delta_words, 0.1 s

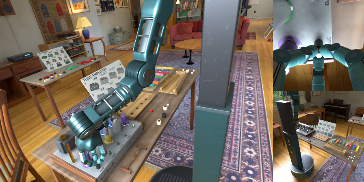R -229 524 461, 0 100 0, 39 0 -92, 5, tips 0 -10 152, 10 6 152, -10 6 152. Base. Camera 627, -6 45 89, 99 12 0

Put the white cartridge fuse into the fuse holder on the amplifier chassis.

R down 2 close 5t500507496i488495494m511495494 B500500500
